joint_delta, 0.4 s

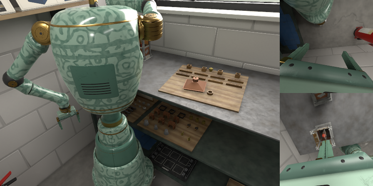R joints 101 5 -90 66 131 -116 -43, 535 -17 1132, 6 -6 -100, -61 -79 1, 1. L joints -10 52 -55 97 33 -55 104, 131 325 646, 1 1 -100, -56 83 0, 110. Torso joints 401. Base. Camera -834 -211 1497, 84 4 -54, 1 -100 -6

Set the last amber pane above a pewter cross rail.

R491501503503482511490499 B500500500
